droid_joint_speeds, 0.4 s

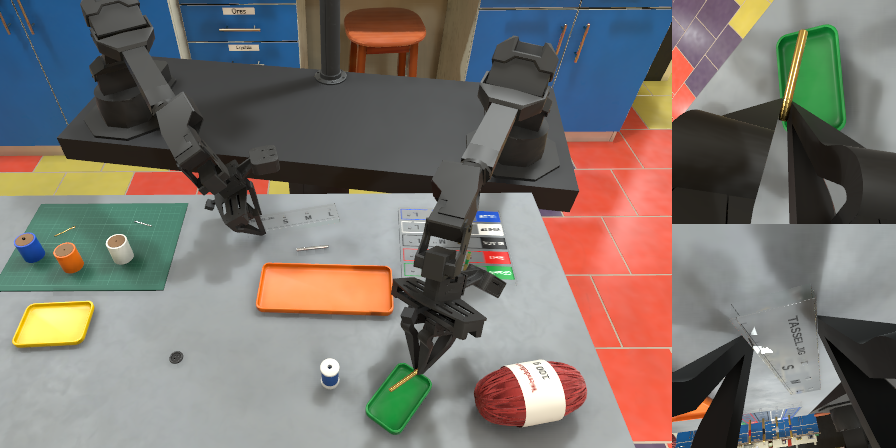R joints 43 40 71 29 63 -83, 403 -33 16, -18 42 -89, -92 -40 0, 45. L joints 19 44 56 -10 49 150, 687 283 67, 54 -5 -84, -68 -61 -41, 5. Camera 1058 223 715, -69 -11 -72, -16 99 0

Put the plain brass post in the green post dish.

[0.00, 0.00, 0.00, 0.00, 0.00, 0.00, 0.48, 0.01, 0.12, -0.03, -0.03, -0.09, 0.03, 1.00]
